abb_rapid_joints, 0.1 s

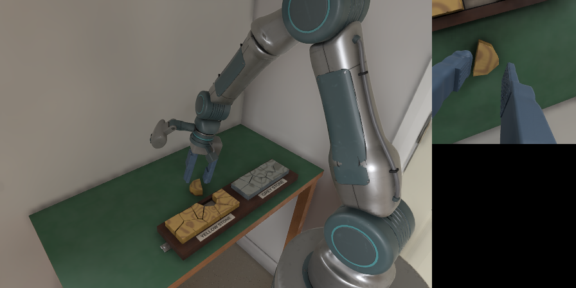R joints 15 23 121 25 31 10, 510 -76 59, 18 17 -97, 69 67 25, 45. Torso joints 74. Base. Camera 98 477 643, 42 -72 -55, -84 -53 5
MoveAbsJ [15.3,22.9,120.8,24.9,30.9,9.6], vmax, fine, tool0;
g_MoveTo 44.8;
Set_torso [73.8];
Set_base [0.0,0.0,0.0];

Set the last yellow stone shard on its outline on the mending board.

MoveAbsJ [15.4,23.2,121.0,25.3,30.5,9.1], vmax, fine, tool0;
Set_base [0.0,0.1,0.0];
